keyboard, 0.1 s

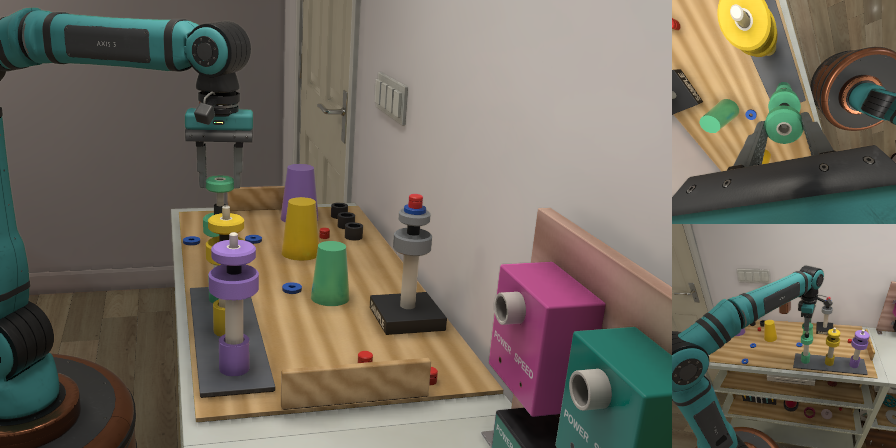R -187 370 1256, 0 100 0, -100 0 -9, 48. Base. Camera 1436, 1 33 94, 100 -4 0

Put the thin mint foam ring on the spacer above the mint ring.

> f3 x3
